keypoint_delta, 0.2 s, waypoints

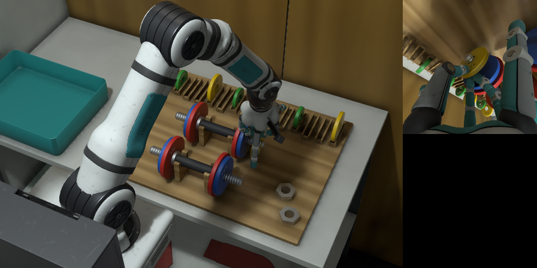R 114 1225 1159, -1 97 25, -89 -12 44, 12, tips 0 -16 146, 99 -32 140, 9 10 146, -7 11 147, -100 -33 140. Base. Camera 1354, -2 73 69, 100 3 0

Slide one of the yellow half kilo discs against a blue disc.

R499486500534506482468497515t500483500i511497491m513520500r489515500l489496490 B500500500
